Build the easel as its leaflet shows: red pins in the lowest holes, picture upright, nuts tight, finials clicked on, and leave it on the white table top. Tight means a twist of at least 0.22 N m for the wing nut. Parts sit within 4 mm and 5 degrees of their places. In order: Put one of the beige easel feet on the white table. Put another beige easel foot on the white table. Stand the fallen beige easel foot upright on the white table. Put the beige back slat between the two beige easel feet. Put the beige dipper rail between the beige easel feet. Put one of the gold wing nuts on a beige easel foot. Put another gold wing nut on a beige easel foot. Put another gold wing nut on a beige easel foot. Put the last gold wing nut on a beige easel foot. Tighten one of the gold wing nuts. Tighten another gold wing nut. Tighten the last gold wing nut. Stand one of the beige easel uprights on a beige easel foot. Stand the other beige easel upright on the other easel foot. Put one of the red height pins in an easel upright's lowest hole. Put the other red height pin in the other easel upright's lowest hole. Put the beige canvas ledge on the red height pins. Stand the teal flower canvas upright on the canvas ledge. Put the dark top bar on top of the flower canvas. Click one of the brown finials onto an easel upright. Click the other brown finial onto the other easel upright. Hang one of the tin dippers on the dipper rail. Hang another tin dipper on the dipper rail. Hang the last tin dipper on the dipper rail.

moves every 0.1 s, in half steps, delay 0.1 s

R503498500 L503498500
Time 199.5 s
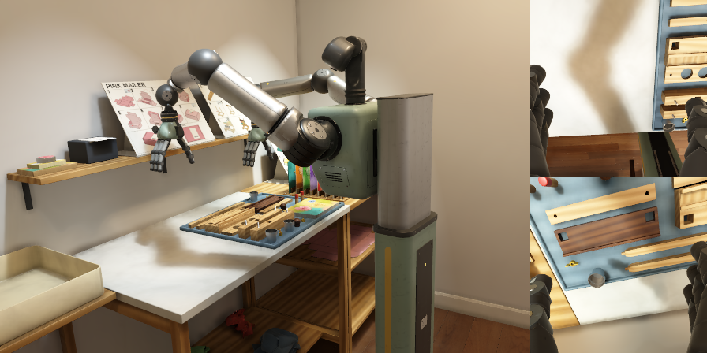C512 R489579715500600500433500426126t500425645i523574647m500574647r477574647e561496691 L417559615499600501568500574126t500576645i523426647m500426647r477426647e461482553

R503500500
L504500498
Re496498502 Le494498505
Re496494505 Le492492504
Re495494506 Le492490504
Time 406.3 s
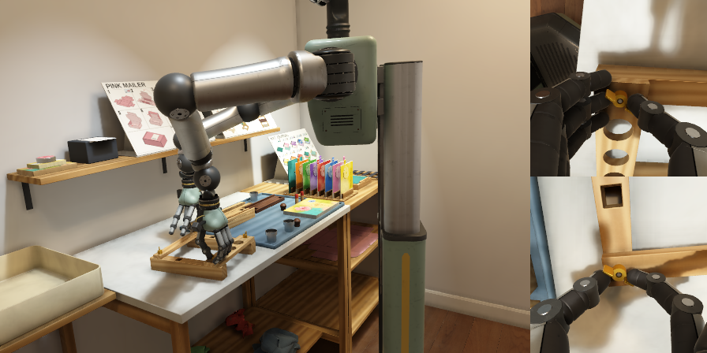C512 R431616608500600501441500419016t500482645i523603629m500516647r477603629e484518651 L456617543500600501420499559015t500518645i523484647m500485646r477484647e454498484

R503498500500522500500 L503500500500522500500
L503498500
R503498500500500500500 Lt500498499
R503496500500492500500t500502500 L503498500500492500500
R503492500500454500500 L503492500500456500500
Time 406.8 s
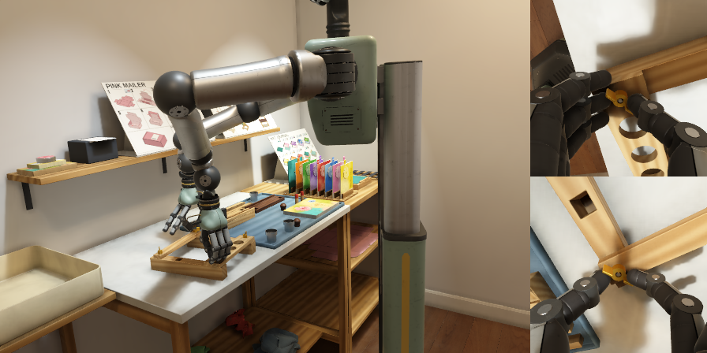C512 R430616608499600501428500431015t500482645i523603629m500516647r477603629e485518651 L456617543500600501431499573015t500518645i523484647m500485646r477484647e454498484

R501488498498414499500 L503486502497416500500m500500501
R501484498498396499500t500500499e488468496 L503486502497396500500
R503486500500394500500t500499500e488464496 L500486500500392500500t500501500
R502486501500392500500 L500486500500392500500
R503486500500390500500 L502486501499390502500
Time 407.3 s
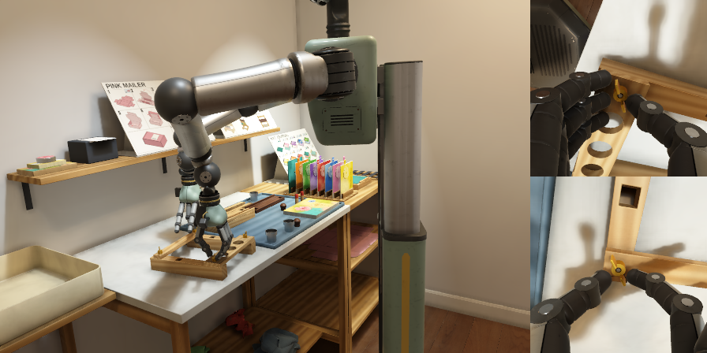C512 R430614608500600500492500400014t500484645i523603629m500515647r477603629e483512651 L456614543500600500400500509014t500516645i523484647m500485647r477484647e455502481

R503490500500392500500 L502492501499392502500
R504494501500392500500 L502496501500390500500e505520494
R503498500500392500500 L502500501500392500500
R501498498500392500500e489470484 L500498500500392500500
R503498500500392500500 L500498500500390500500
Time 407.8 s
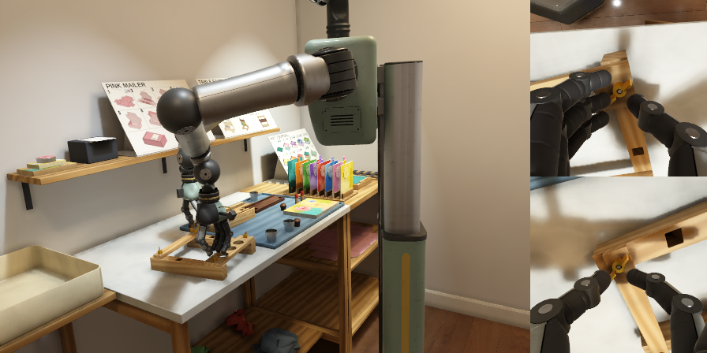C512 R431612608500600500587500451014t500483645i523603629m500515647r477603629e480502649 L456612544500600500449500414015t500517645i523484647m500485647r477484647e457509477

R502498501500392500500 L501498498500392500500
R502498501500392500500 L503500500498392499500e500504503
R502498501500392500500 L503500500498392499500e497494508
R503500502500392500500 L500500503499392502500
R504504501500396500500e495490486 L503504500499396502500
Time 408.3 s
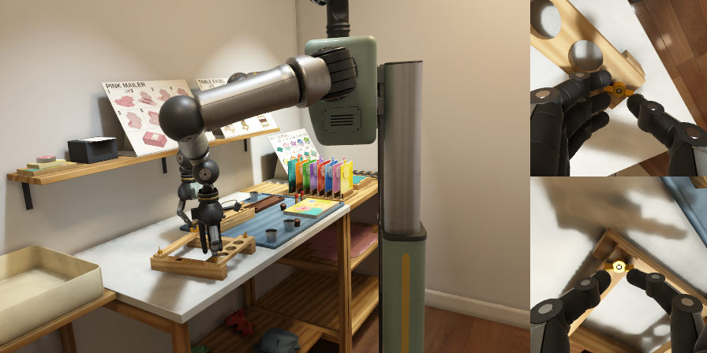C512 R431612609500600500587500549014t500483645i523603629m500515647r477603629e478495646 L455612543500600500548500412015t500517645i523484647m500485647r477484647e458512476

R502508501500414500500e496504489 L503510500500414500500
R503514500500442500500e499518494 L501514498500442500500
R503514500500488500500e503526500 L500512500500482500500
R503510502500534500500 L503510500500520500500
R502504501499570502500 L504506501500550500500
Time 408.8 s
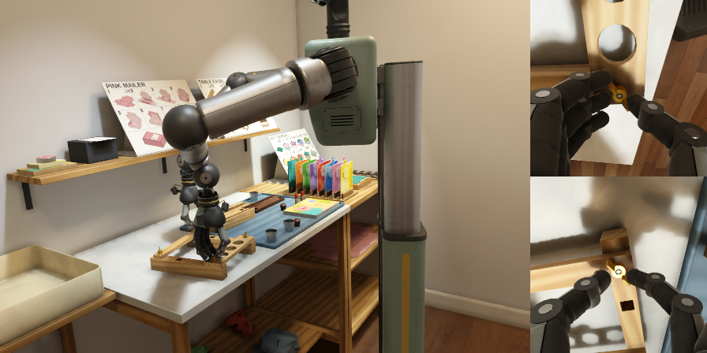C512 R431615608500600500555500584014t500483645i523603629m500515647r477603629e478498646 L455615543500600500585500447015t500517645i523484647m500485647r477484647e459516476

R503502500500592500500 L504502501502566501500e494486508
R503500500500600500500 L502498501502572501500
R502500501500600500500 L502498501500574500500
R502500501500600500500 L502498501500572500500m500500499
R503502500500602500500 L502498501500574500500t500499500
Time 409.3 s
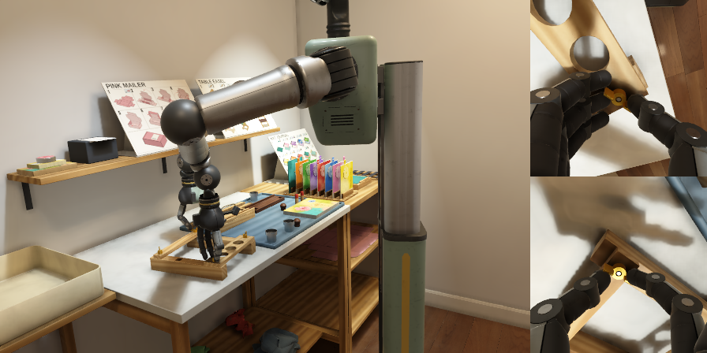C512 R431616608500600500599500512015t500483645i523603629m500516647r477603629e481506649 L456616543500600500537500407016t500518645i523484647m500485647r477484647e458512477

R503502500500600500500 L503500500500574500500e493480510
R503500500500600500500e502520497 L503500500500574500500
R503500500500602500500 L503498500500574500500e497492508
R503500500500600500500 L503500500500572500500
R503500500500600500500t500500499 L503500500500572500500
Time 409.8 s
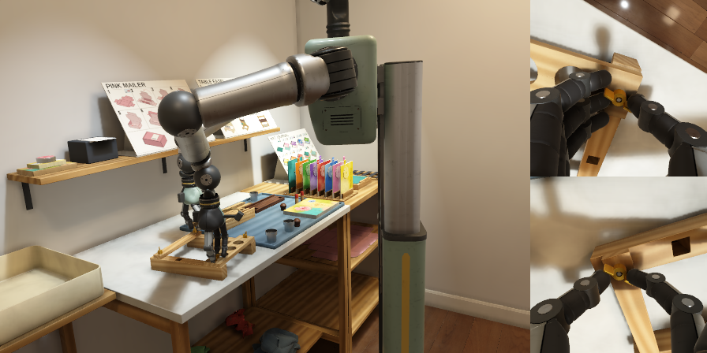C512 R431616608500600500567500426015t500483645i523603629m500516647r477603629e483513651 L456616543500600500469500405016t500518645i523484647m500484646r477484647e456509479

R501500498500602500500e502520494 L503498500500574500500
R501500498500602500500 L503500500501574498500m500501500
R501498498500600500500 L503500500501572498500t500498500
R500498500500586500500 L503500500502566501500
R502500501500572500500t500501500 L503500500502560501500e496484512
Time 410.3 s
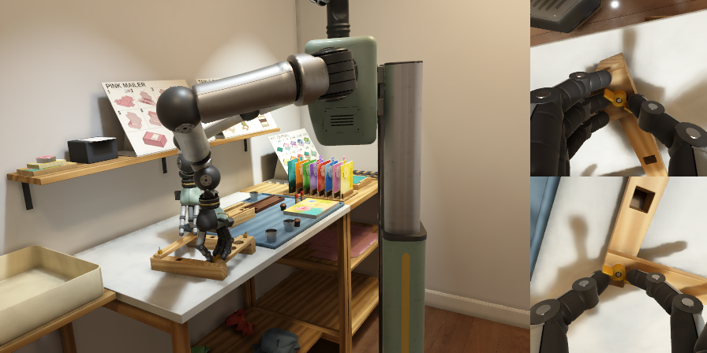C512 R430616608500600500481500402016t500482645i523603629m500516647r477603629e484518651 L456616543500600500416500445017t500518645i523484647m500484647r477484647e455505480

R503500500500562500500e496500492 L503500500500556500500
R502500501500554500500t500502500 L503500500500554500500
R500498500502550501500 L503500500500552500500t500497499m500502500
R502500501502548501500e498498496 L503500500500548500500
R500500500500530500500t500503500 L503500500500530500500
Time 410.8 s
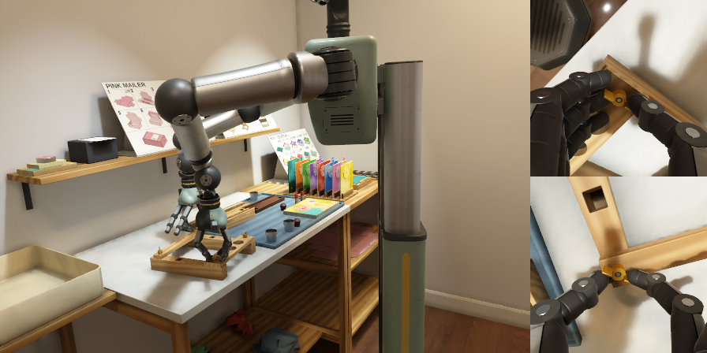C512 R430616608500600500433500425017t500481645i523603629m500516647r477603629e484518650 L456616543500600500400500493017t500518645i523484647m500483647r477484647e454501483

hold
Lt500496499m500503499
R503500500499502502500t500504499
hold
Rt500504499 Lt500495498m500503499
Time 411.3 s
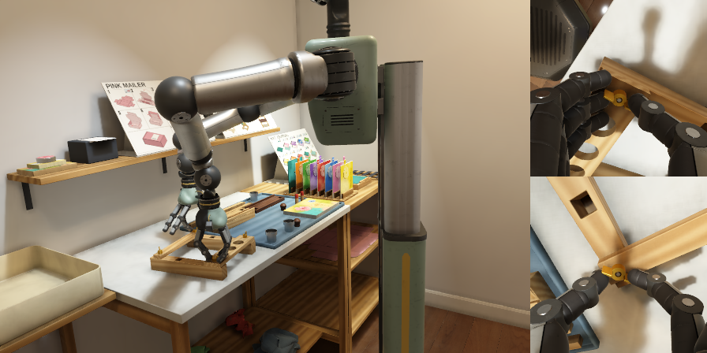C512 R430616608500600500427500431017t500482645i523603629m500517647r477603629e485518651 L456616543500600501400500501017t500518646i523484647m500484647r477484647e454501483

R501500498500498500500t500502499m500500499
R501498498500488500500 Lm500504499
R501496498502476501500
R501492498502462501500t500501499
R500484500500454500500 Lt500495498
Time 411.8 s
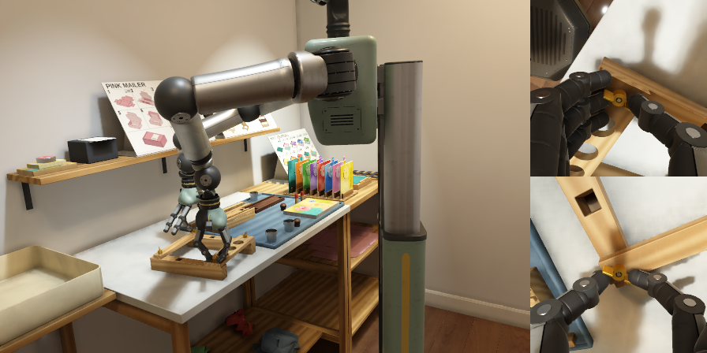C512 R430616608500600500434500425017t500482645i523603629m500517646r477603629e484518651 L456616543500600500400500500017t500518645i523484647m500484647r477484647e454501483

R503478500500454500500t500500499
R504476501500460500500t500498500m500501500
R503478502500470500500m500501501 Lt500494498m500505499
R504486501500482500500t500498501
R503492500500490500500
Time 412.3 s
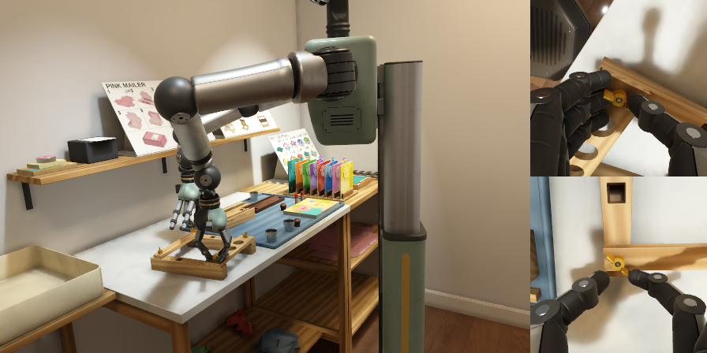C512 R430611608500600500469500405018t500482644i523603629m500518647r477603629e484513652 L456616543500600500400500500017t500518645i523484647m500484647r477484647e454501483

hold
hold
hold
Rt500497501i500498501m500503500r500498501 Lm500505498
Rt500484505i500492507m500516504r500492507
Rt500465505i500483512m500536504r500482512 Lt500493498m500506498
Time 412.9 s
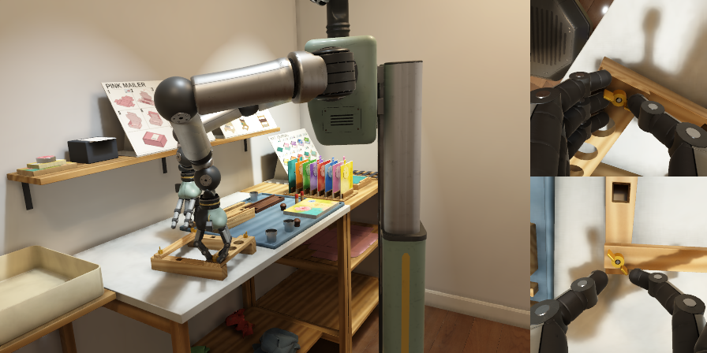C512 R430610608500600500471500404020t500480645i523602630m500518647r477602629e483512652 L456616543500600500400500500016t500518645i523484647m500484647r477484647e454501483

Rt500452500i500476515m500542501r500476515
Rt500461497i500479511m500539496r500479511
Rt500476495m500525495
Rt500486495
Rt500492497
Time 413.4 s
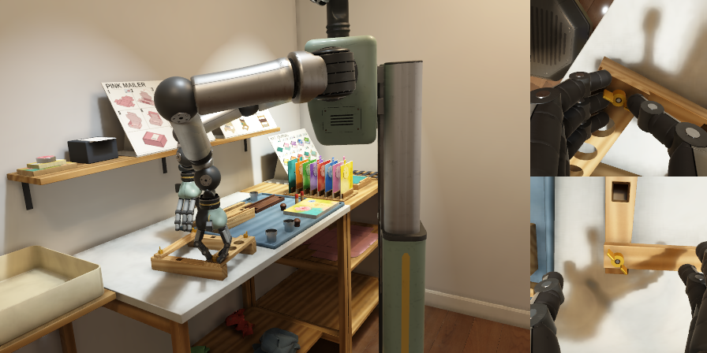C512 R430610608500600500471500404123t500431647i523575646m500572648r477575646e483512652 L456616543500600500400500500016t500517645i523484647m500484647r477484647e454501483

Lm500507498
R507498510500506500500t500501499i500496500m500497499r500496500 L503498500500496500500t500496498i500498500m500505498r500498500
R514500531500518503500t500506500i500492501m500493500r500492501 L503498500500484500500m500504498
R522500557502532504500t500509500i500490500m500491500r500490500e526496548 L503496500500472500500
R531500579502546504500t500510500i500490500m500490500r500490500 L502490501500462500500t500497499
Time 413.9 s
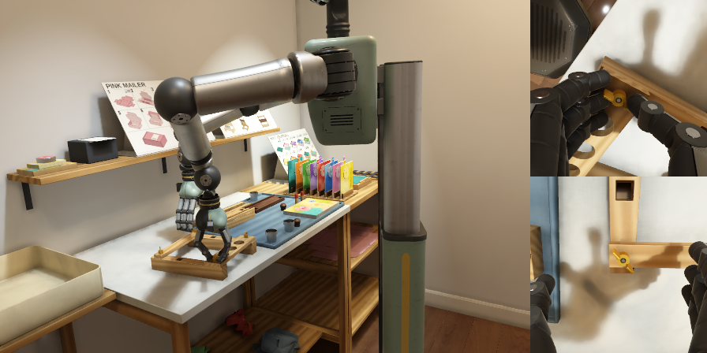C512 R431610611499600501465500406124t500429645i523570647m500570647r477570647e485513655 L456617543500600501400500495016t500517645i523483647m500484646r477483647e455502482

R536500595502556507500t500509500i500490500m500490500r500490500 L502482501500456500500t500498499m500503499
R540500606501562508500t500507500i500490500m500490500r500490500 L502474501500454500500t500499500
R542500610500564507500t500506500i500489500m500489500r500489500 L500452493500460500500t500502501m500498501
R541500612500564507500t500506499i500489500m500489500r500489500 L501422478499472502500t500504501m500496501e503450470
R541500612501564508500t500507499i500489500m500489500r500489500 L500398467499484502500m500496501
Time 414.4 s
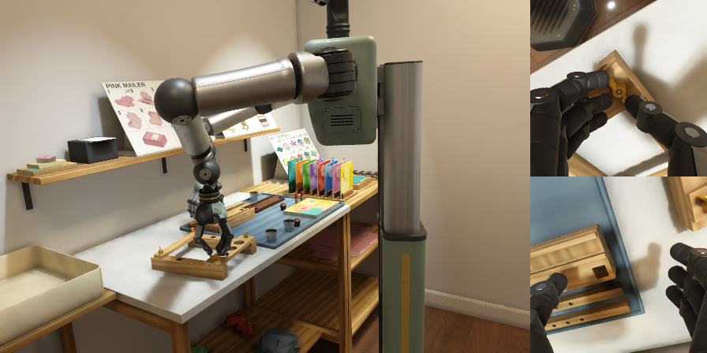C512 R440611638494600503423498436095t500441646i523554647m500554647r477553647e500513675 L456610543500600501410500457011t500515644i523482647m500486645r477482647e455501478

R540500609500564510500t500508499i500489500m500489500r500489500 L502388461500494500500
R540500609498564509500t500508500i500489500m500489500r500489500 L502386458501498498500
R539498610497564510500t500509500i500488500m500489500r500488500e568488542 L500386457500498500500e528412453
R540500609497562510500t500510500i500488500m500488500r500488500e566486538 L499386459e532398461
R540500609496562512500t500510500i500488500m500488500r500488500e567488531 L500384460498498499500e542398462
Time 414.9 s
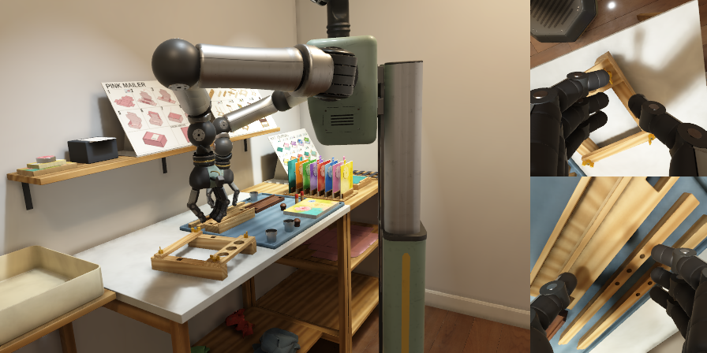C512 R451611671488599508401489499066t500452645i523535647m500536647r477535647e525511692 L455577532499600501414499450018t500519645i523482647m500483646r477482647e462475462

R539502608496562512500t500510500i500488500m500488500r500488500 L500392450e551414453
R535502600496558512500t500510500i500494500m500494500r500494500 L501408433500498497500e562434439
R531510581496548509500t500511500i500495500m500495500r500495500 L500440412501496498500e567468425
R523524558498534506500t500512500 L498482390500496500500e566508414
R513530535499522504500t500512500 L497518382498496499500e560538415
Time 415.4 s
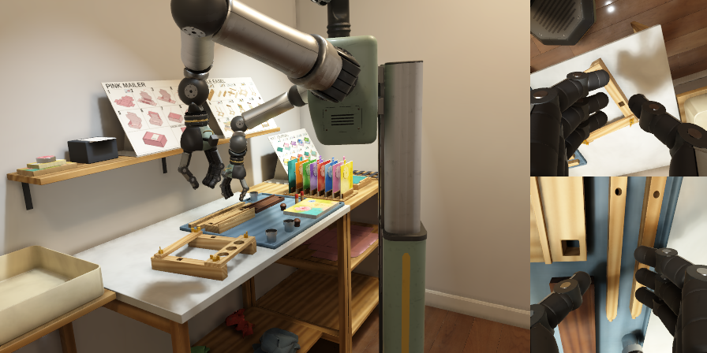C512 R461614698484598510415481549039t500467645i523522647m500523647r477522647e538509697 L455554514499600501415500447018t500519645i523482647m500483646r477482647e480462442

R505528516500510503500t500507498i500495499m500495499r500495499 L497536382498496499500e561550421
R504520505502504501500t500501500i500499500m500499500r500500499 L498544388499496502500e562554432
Rt500502500i500501500r500501500 L499548389499496502500
Rt500503500i500502500 L501548393499496502500
Rt500503500m500501500 L502548398499496502500
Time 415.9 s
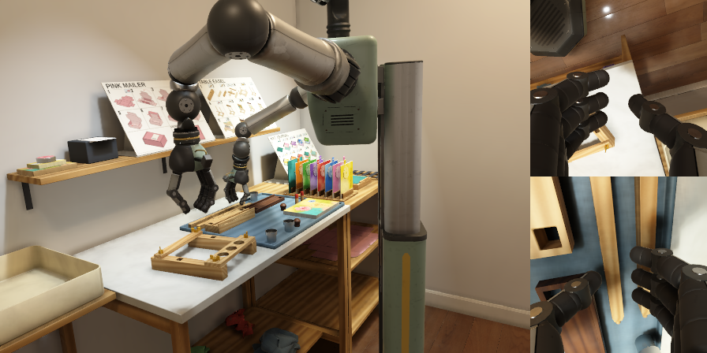C512 R462620702483598512419480556028t500475645i523520647m500520647r477521646e538511697 L454565482499600501417500444018t500519645i523482647m500483646r477482647e499478423

L500544412
L499536429498498499500
L498526446
L501516463499498502500
L503508480499498502500
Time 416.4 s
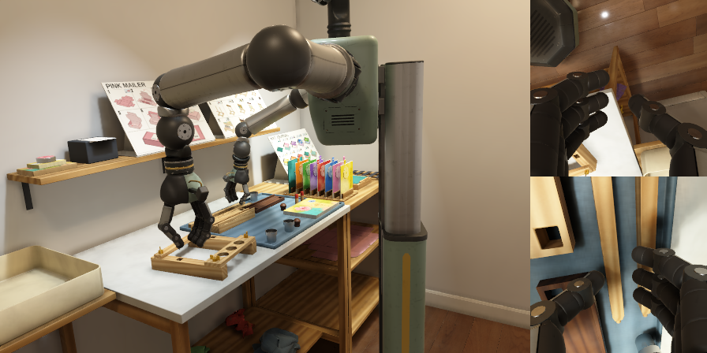C512 R462619702483598512419480555026t500477645i523521647m500521647r477521647e538511697 L454575462500600501418500442018t500519645i523482647m500483646r477482647e510488417

hold
hold
hold
hold
R501512498
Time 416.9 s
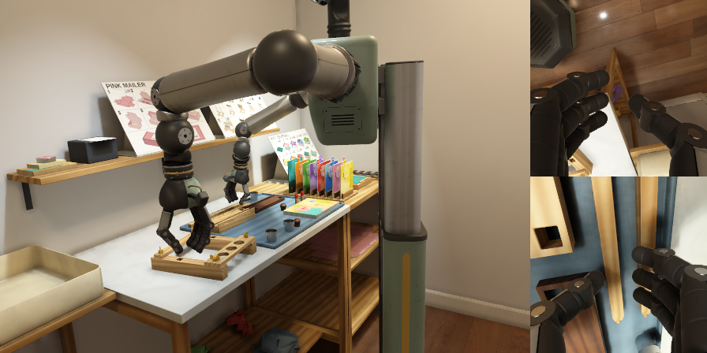C512 R462619702483598512419480555026t500477645i523521647m500521647r477521647e538511697 L454576460499600501419500442018t500519645i523482647m500483646r477482647e510488417

R501526498497498500500
R501534498
R503532500
R503526500
R502516501
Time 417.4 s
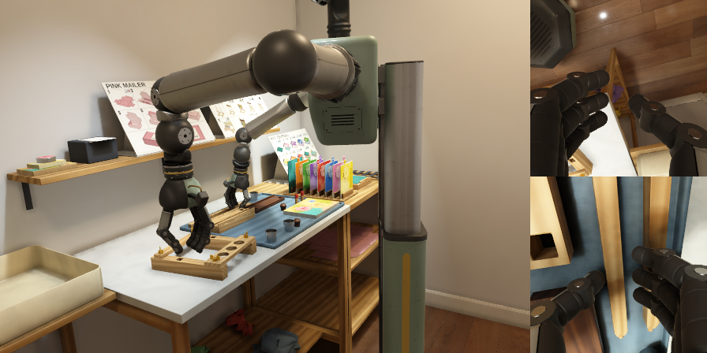C512 R462627702483598510419481555026t500477645i523521647m500521647r477521647e536515696 L454576460499600500419500442018t500519645i523482647m500483646r477482647e510488417

hold
R502500497
hold
hold
Rt500501500i500498500m500498500r500498500
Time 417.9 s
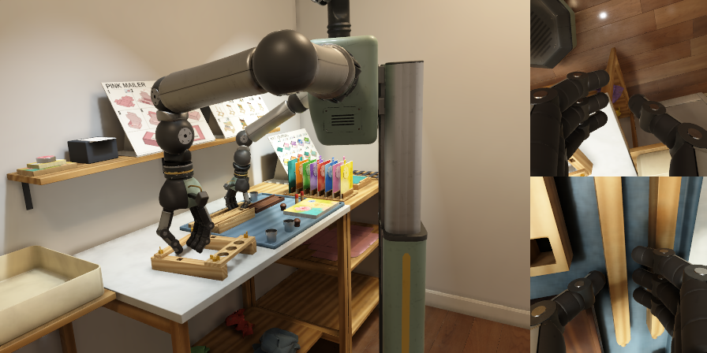C512 R462628702483598510419480555025t500478645i523521647m500521647r477521647e536515695 L454576460499600501419500442018t500519645i523482647m500483646r477482647e510488417

Rt500504500i500495500m500495500r500495500
Rm500495500r500495500
R502500501t500504500i500495500m500494500r500495500
Rt500504501i500495500m500494500r500495500
Rt500499501i500495500m500494500r500495500
Rt500501500i500499500m500498500r500499500
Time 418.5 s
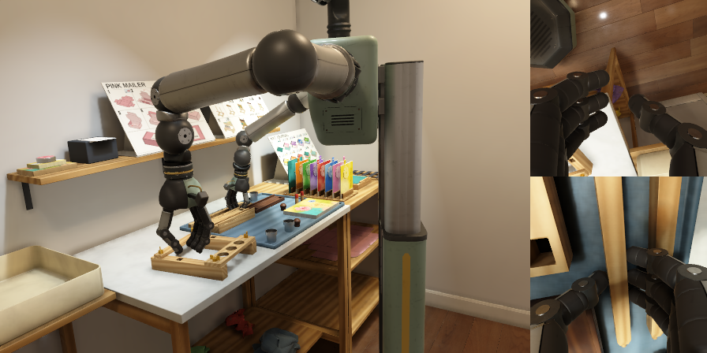C512 R461628702483598510419480555015t500482645i523515647m500515647r477515647e536515695 L454576460499600501419500442018t500519645i523482647m500483646r477482647e510488417

Rt500509496i500496498m500495498r500496498
Rt500518492i500492496m500491496r500492496
Rt500524489i500489495m500488494r500488495
hold
Ri500489496m500488495
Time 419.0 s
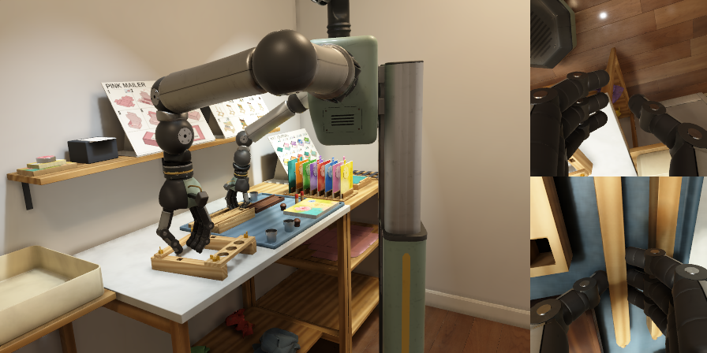C512 R461629702483598510419480555012t500483644i523513646m500513647r477513646e536515695 L454576460499600501419500442018t500519645i523482647m500483646r477482647e510488417

R501494498
R501474498
R500448500
R502426501
R503412500
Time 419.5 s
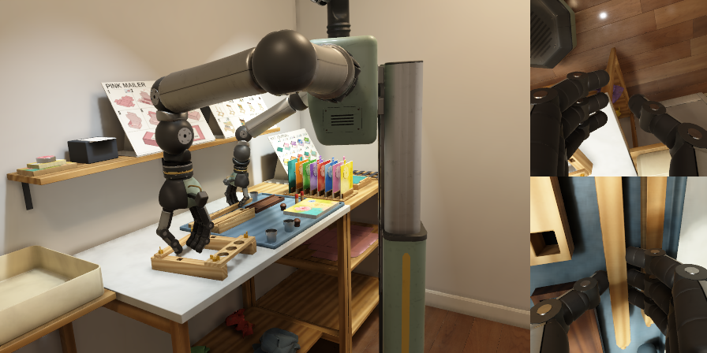C512 R461619702483598510419480555012t500483644i523514646m500513647r477513646e539511697 L454576460499600500419500442018t500519645i523482647m500483646r477482647e510488417

R501406498
R499410492499494502500
R494426462495472506500
R486442429490448510500
R484454409487436513500
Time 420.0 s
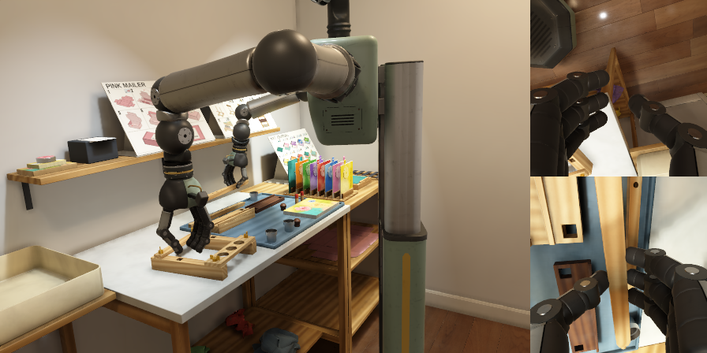C512 R460598693478597503410478538012t500483644i523514646m500513647r477513646e546504700 L454576460499600500419500442018t500519645i523482647m500483646r477482647e510488417

R480458407485434516500e508484503
R482460405485432516500
R480460407487432517500
R480460404489434522500
R482460405489436527500
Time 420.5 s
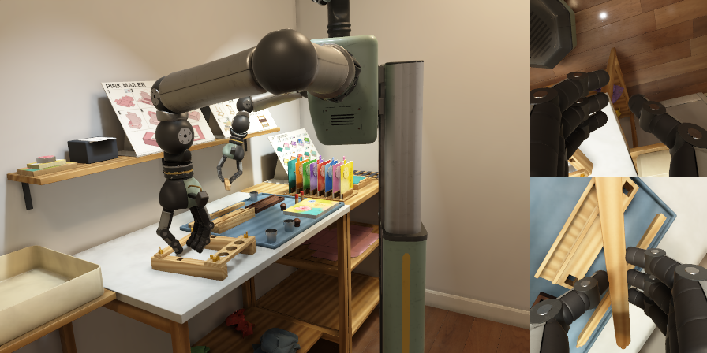C512 R454587667469592475409464481012t500483644i523514646m500513647r477513646e547501700 L454576460499600500419500442018t500519645i523482647m500483646r477482647e510488417

R482460405492438534500
R482462408492440537500
R482462408491442538500
R480462407492442540500
R479462409493444542500
